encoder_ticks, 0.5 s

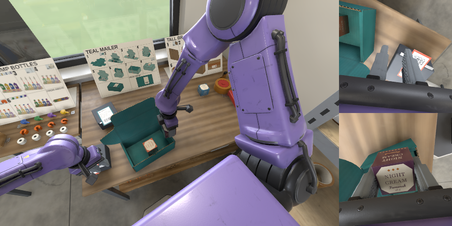R joints 140 7 8 124 -26 -24 -41, 402 -216 141, -1 -1 -100, -99 17 0, 60. L joints 99 46 64 123 -73 -71 97, 394 101 152, 0 -17 -99, -3 99 -17, 28. Torso joints 836. Base. Head -32 54. Camera 112 -38 742, 49 -31 -81, -53 -85 0
3646,2126,2144,3454,1748,1772,1580,60,3175,2567,2777,3443,1216,1235,3149,28,836,0,0,2048,1684,2667

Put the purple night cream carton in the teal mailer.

3601,2089,2212,3406,1723,1758,1548,50,3175,2568,2777,3443,1216,1236,3149,28,836,0,0,2048,1684,2667
